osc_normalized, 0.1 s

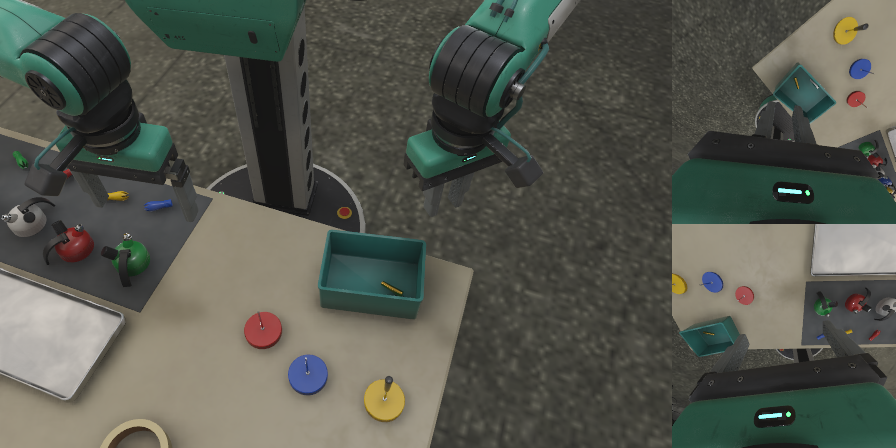R 574 67 273, 0 0 -100, 0 -100 0, 110. L 480 436 247, -1 1 -100, 57 -82 -1, 26. Camera 925 379 791, -57 -11 -81, -19 98 0

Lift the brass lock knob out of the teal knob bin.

[0.000, 0.000, 0.000, 0.000, 0.000, 0.000, -1.00, -0.001, -0.078, -0.144, 0.004, -0.001, 0.177, 0.52]
